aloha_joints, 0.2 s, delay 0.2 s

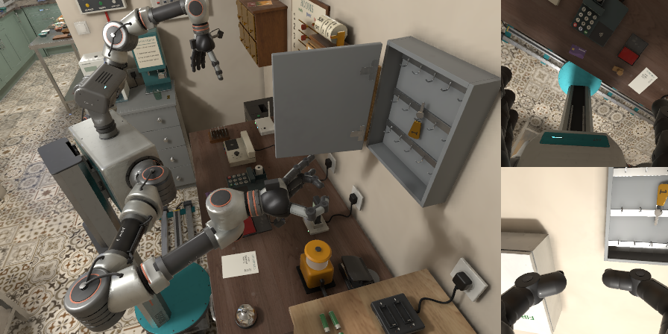R joints 88 142 -79 134 7 -31 -5, 292 -730 1366, 78 -62 10, 62 78 -5, 30, tips 0 -25 129, 23 103 129, 0 23 130, -23 102 129. L joints 149 0 -130 57 -24 101 -49, 485 -8 1392, 0 0 -100, 0 -100 0, 126, tips 0 76 145, 23 -74 147, 0 -74 147, -23 -74 147. Torso joints 706. Base. Camera -122 -1006 1861, 46 61 -65, 75 -66 -8
[2.604, 0.007, -2.264, 1.001, -0.417, 1.765, -0.855, 1.00, 0.000, 0.076, 0.145, 0.023, -0.074, 0.147, 0.000, -0.074, 0.147, -0.023, -0.074, 0.147, 1.531, 2.483, -1.374, 2.338, 0.123, -0.533, -0.080, 0.24, 0.000, -0.025, 0.129, 0.023, 0.103, 0.129, 0.000, 0.023, 0.130, -0.023, 0.102, 0.129, 0.706, 0.000, 0.000, 0.000]

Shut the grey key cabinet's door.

[2.603, 0.001, -2.264, 0.995, -0.416, 1.766, -0.854, 1.00, 0.000, 0.076, 0.145, 0.023, -0.074, 0.147, 0.000, -0.074, 0.147, -0.023, -0.074, 0.147, 1.534, 2.480, -1.379, 2.330, 0.122, -0.530, -0.080, 0.24, 0.000, -0.025, 0.129, 0.023, 0.103, 0.129, 0.000, 0.023, 0.130, -0.023, 0.102, 0.129, 0.706, 0.046, 0.084, -0.183]
